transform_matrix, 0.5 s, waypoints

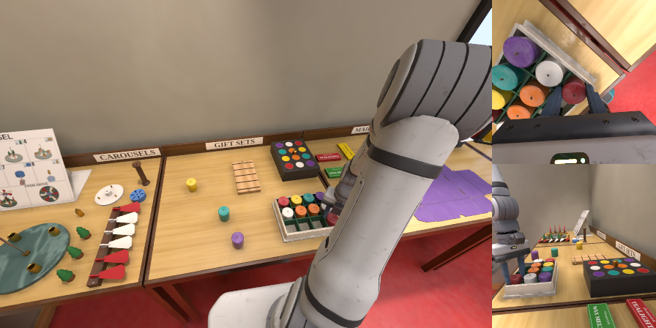R 351 -222 61, 0 1 -100, -69 -73 0, 41. Base. Camera 5 139 705, 71 -10 -69, -14 -99 0
matrix: 0.725 -0.688 -0.005 0.351 -0.688 -0.725 0.005 -0.222 -0.007 0.000 -1.000 0.061; gripper: 0.041
base: 0.000 0.000 0.000

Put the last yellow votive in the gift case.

matrix: 0.725 -0.688 -0.003 0.351 -0.688 -0.726 0.004 -0.222 -0.006 -0.001 -1.000 0.071; gripper: 0.056
base: 0.000 0.000 -0.001
